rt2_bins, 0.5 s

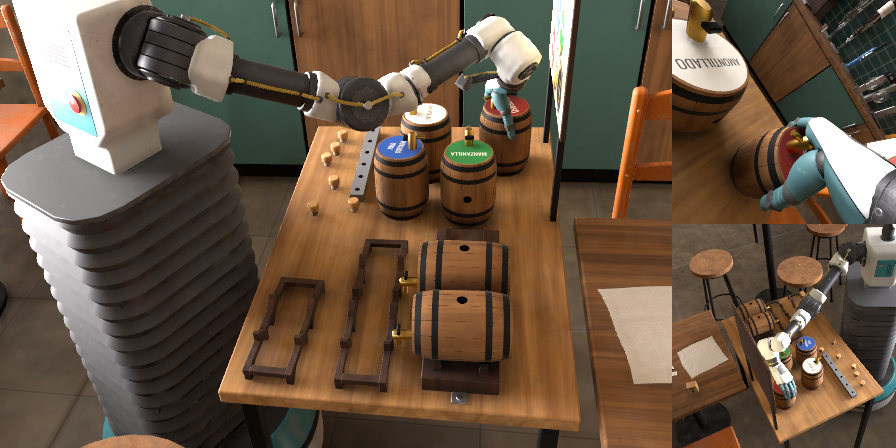R 604 -480 117, 13 -11 -99, 67 74 0, 96, tips 16 -7 124, 23 110 121, 3 111 122, -14 107 121, -28 105 102. Base. Camera -632 -1140 918, 57 55 -60, 64 -76 -10

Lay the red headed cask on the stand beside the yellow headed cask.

0 129 128 143 128 128 128 22 127 128 128 127 128 128 128 128 128 128 123 129 128 129 127 128 128 128
